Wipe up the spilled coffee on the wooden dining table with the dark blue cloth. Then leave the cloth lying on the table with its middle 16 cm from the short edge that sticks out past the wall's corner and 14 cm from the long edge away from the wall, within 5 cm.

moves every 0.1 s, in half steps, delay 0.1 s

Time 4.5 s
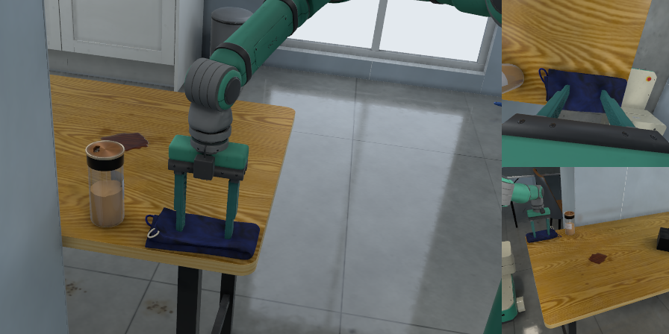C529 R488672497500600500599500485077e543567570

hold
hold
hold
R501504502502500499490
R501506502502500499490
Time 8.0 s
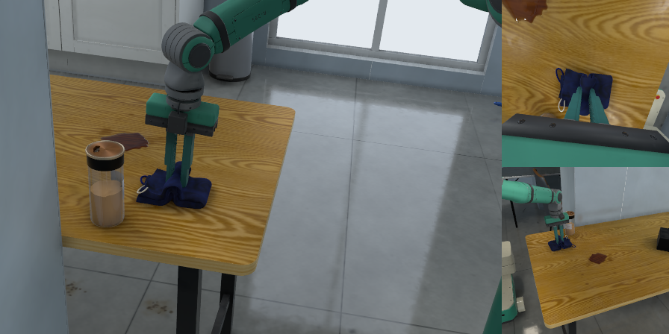C529 R470669535495600504599506485017e552560576

R424500573504500507500
R419498566506502506500
R412498559506502506500
R409498554504500507500
R409500551504500507500
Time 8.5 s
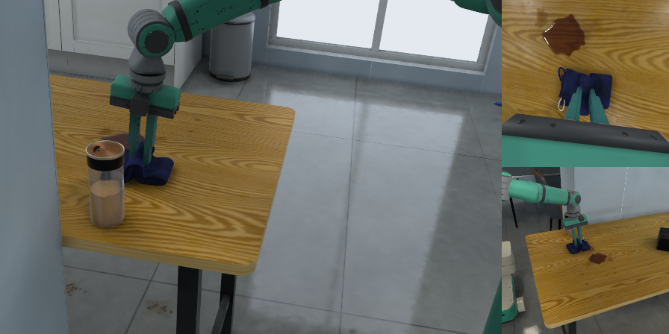C529 R446669555491599507598510485017e540562569

R413506546504500507500
R421514541504500507500
R440518533
R460516522503500505500
R481510511
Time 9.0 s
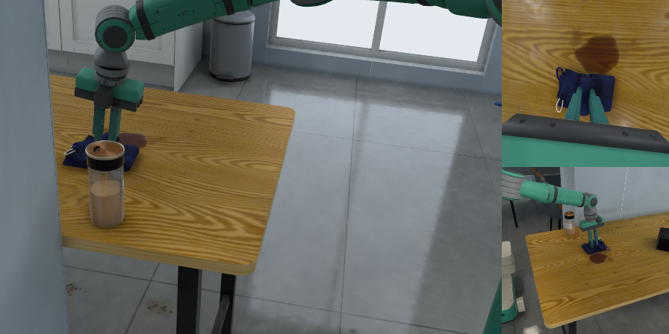C529 R429671564488599509598513485017e529567560

R494508502
hold
hold
hold
hold
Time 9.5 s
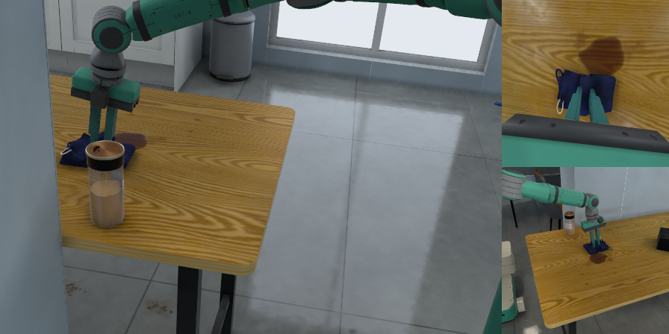C529 R427671565487599510598515485017e528568558

hold
hold
hold
hold
hold
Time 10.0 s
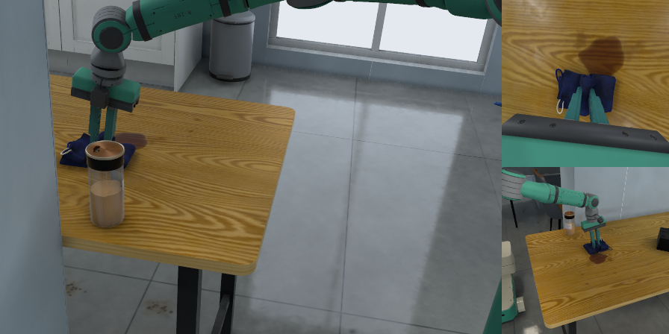C529 R427671565487599510598515485017e528568558

hold
hold
hold
hold
hold
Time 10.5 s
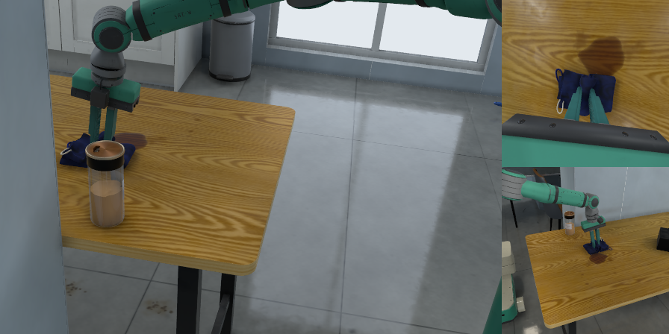C529 R427671565487599510598515485017e528568558

hold
hold
hold
hold
hold
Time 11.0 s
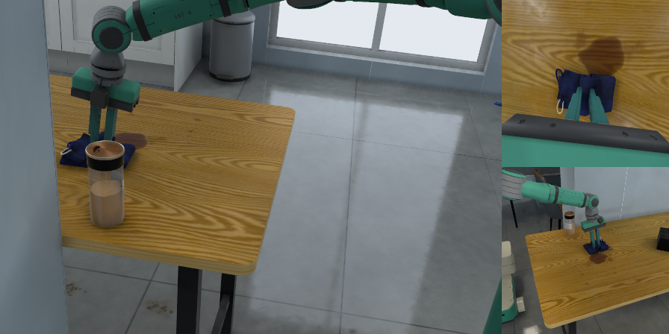C529 R427671565487599510598515485017e528568558

hold
hold
hold
hold
hold
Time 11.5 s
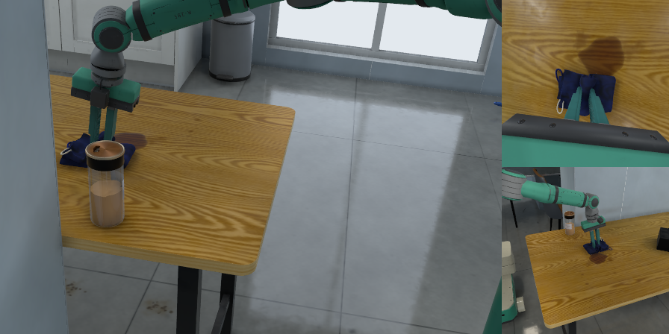C529 R427671565487599510598515485017e528568558

hold
hold
hold
hold
hold
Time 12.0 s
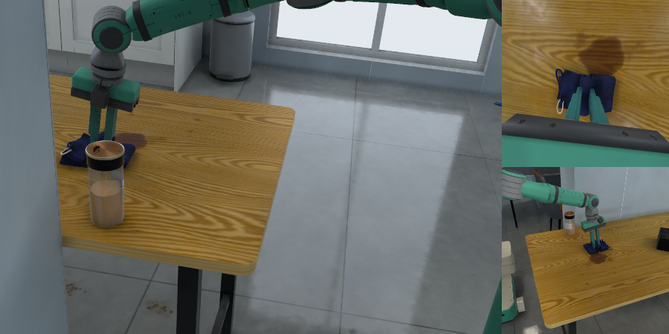C529 R427671565487599510598515485017e528568558

hold
hold
hold
R500508500
R504508517
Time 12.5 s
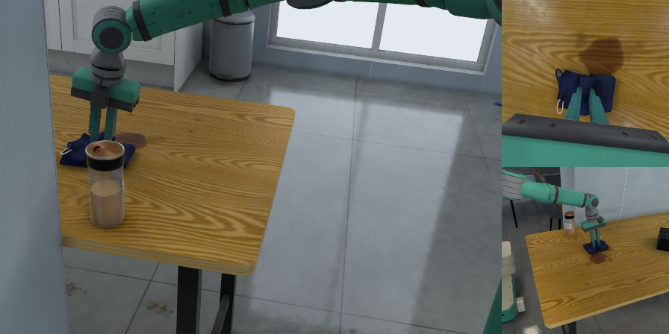C529 R427671565487599510598515485017e528568558

R506508534
R508508552
R511508560
R513508563
R513508563
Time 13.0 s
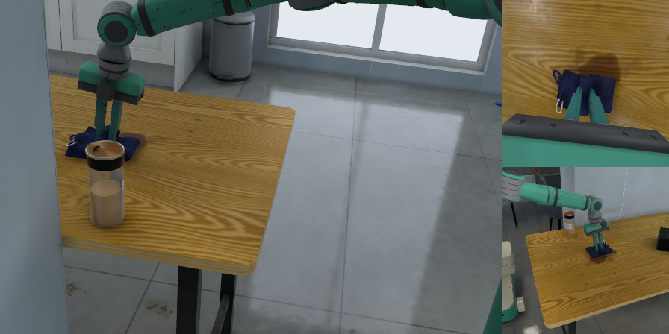C529 R429671577486599509598515485017e529570559

R512508562
R511510563
R511508563
R512508562
R516510564
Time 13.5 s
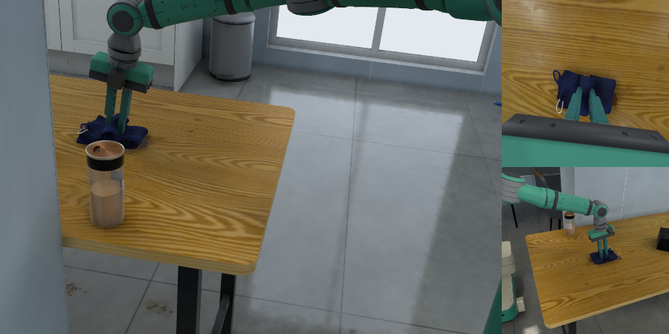C529 R431671593486599509598515485017e528572558

R520508562
R531508549
R544510533
R548510504
R544510476
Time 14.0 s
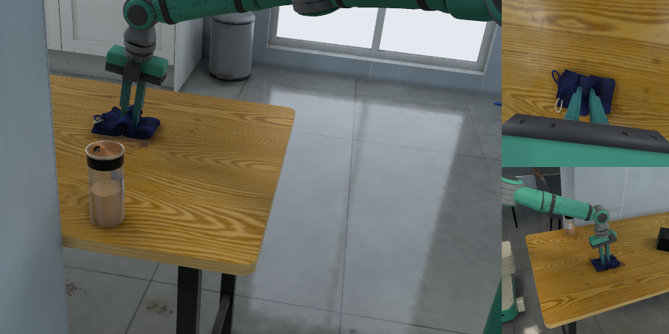C529 R437671603485598510598516485017e532572561

R530510451501500497500
R512510439
R499510431
R494510430
R492510431
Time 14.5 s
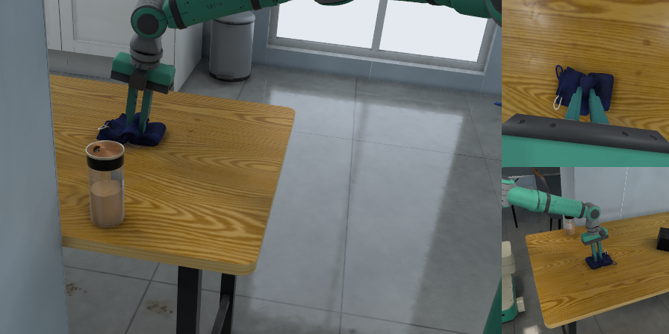C529 R441672590486598511598515485017e541568569

R492510431
R491510429
R493510428
R498510429
R509510434
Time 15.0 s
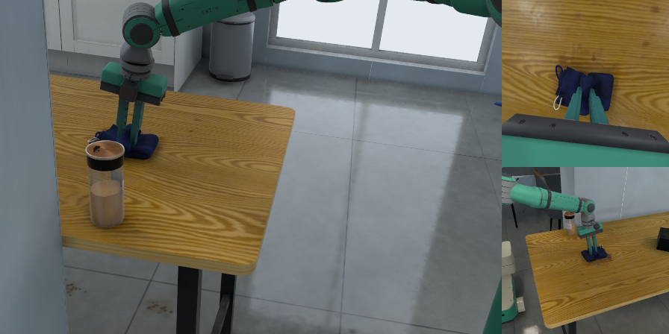C529 R439672575486598511598515485017e539567568

R529510449
R547510469
R550510500
R543510529
R533510550
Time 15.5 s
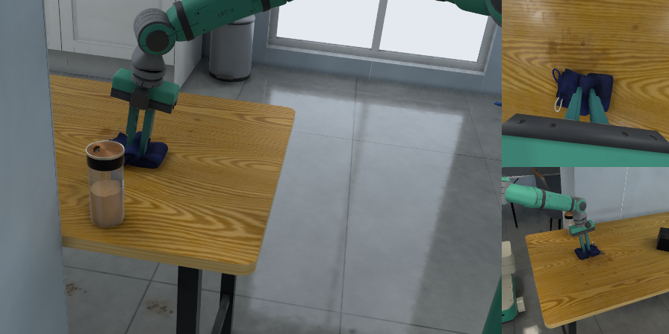C529 R447672569485598510598516485017e545565572

R522510558
R517510561
R515508562
R515508565
R515508565
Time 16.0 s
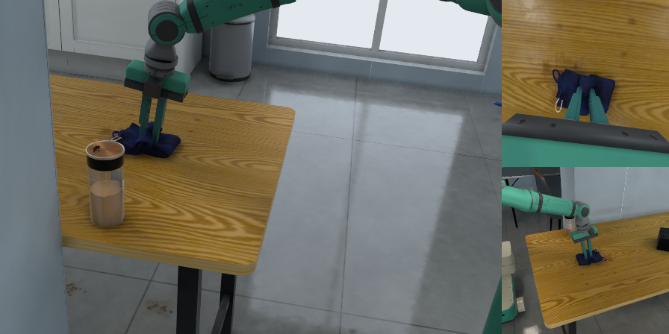C529 R451672585486599509598515485017e551566575

R519508564
R522508565502500499500
R531508564499500496500
R540508560498502494500
R557508556498502494500
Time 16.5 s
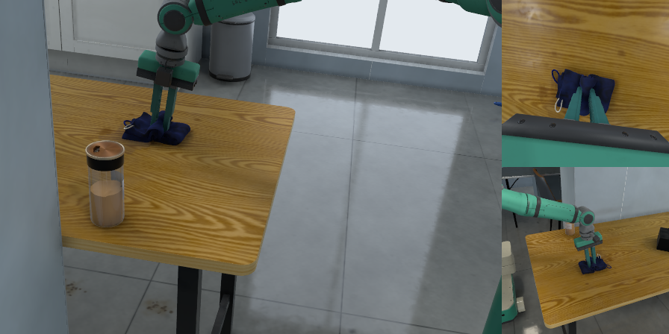C529 R456672600488599508598513485017e553567576

R569508550497500492500
R578508544496500491500
R580508540496500491500
R582506539496500491500
R582506539496500491500
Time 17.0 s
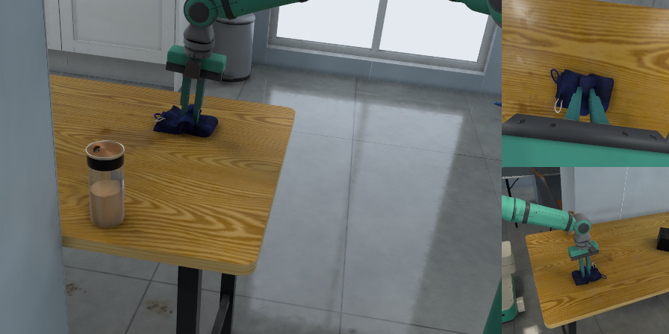C529 R475672613493600505599507485017e566566581

R582506539494502492500
R579506539494502492500
R568504534496500491500
R552504523497500492500
R529506512
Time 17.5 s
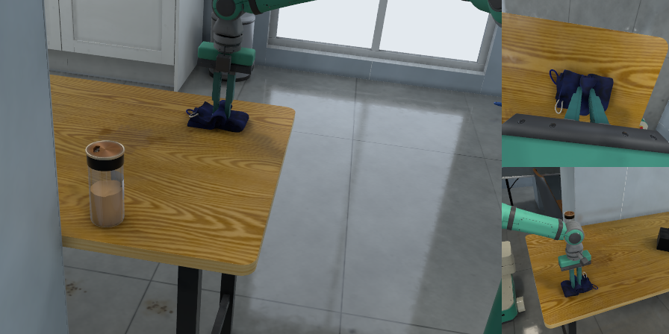C529 R492671622498600501599502484017e575566584

hold
R505504497
hold
hold
R503506498
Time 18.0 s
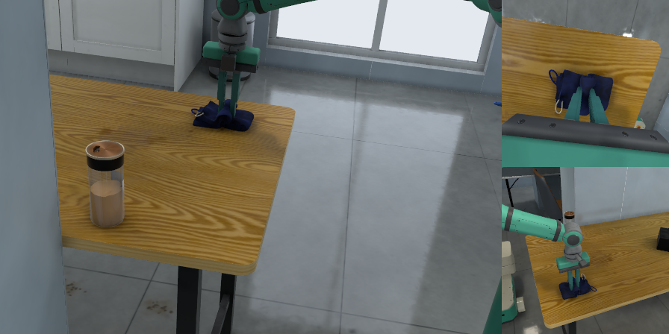C529 R493671622499600501599502484017e576565584

R503506498499500498540
R505502497499500498540
R506500498501500497540
R502498499501500497529
R501494497
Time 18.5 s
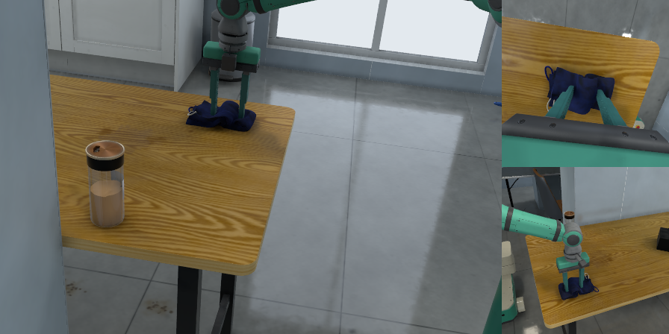C529 R493671622500600501599501485078e576565584

R501480497
R500462500
R498434501
R498410501
R499396498
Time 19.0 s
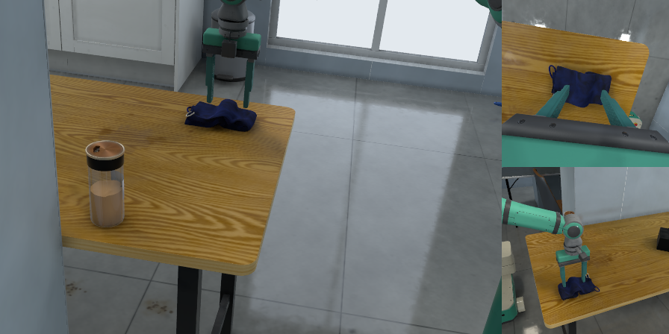C529 R493658622500600501599500485078e578557586

R499398498
R500416500
R500440500
R500468500
hold
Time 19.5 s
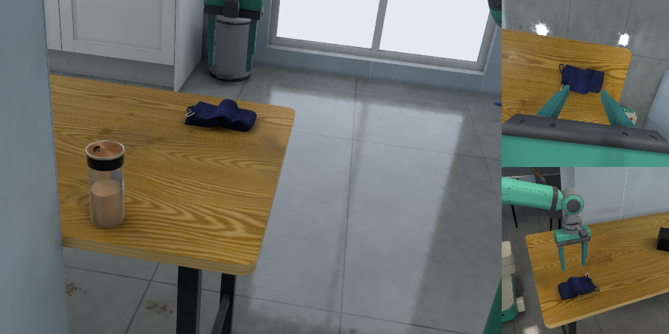C529 R493638622500600501599500484078e581546586

hold
hold
hold
R500498500
hold
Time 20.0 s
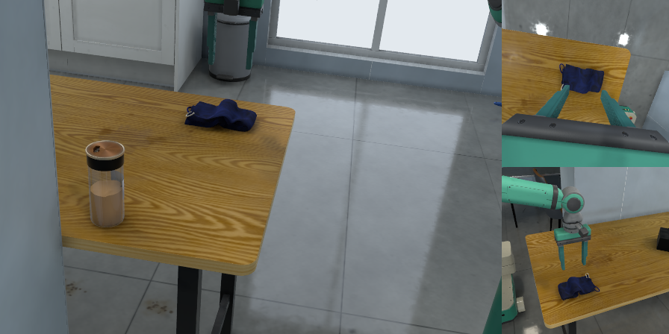C529 R493638622500600501599500484078e581546586

hold
hold
hold
hold
hold
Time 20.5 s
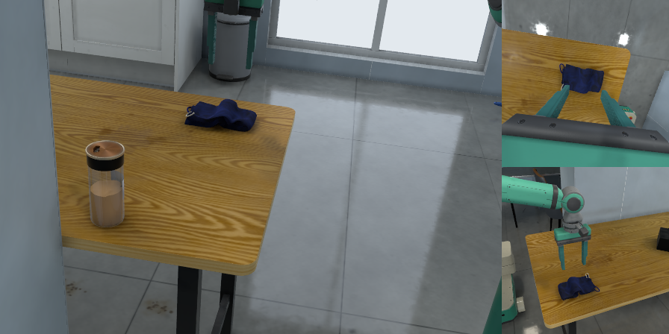C529 R493638622500600501599500484078e581546586

hold
hold
hold
hold
hold
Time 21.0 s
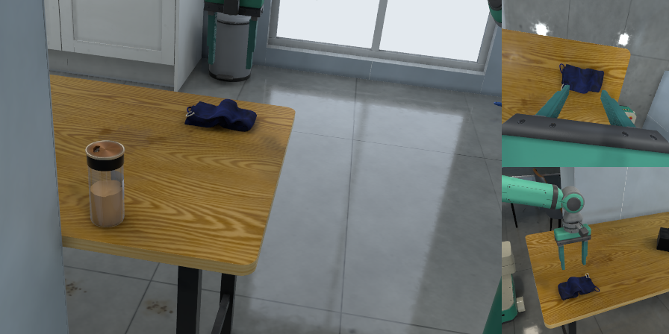C529 R493638622500600501599500484078e581546586

done
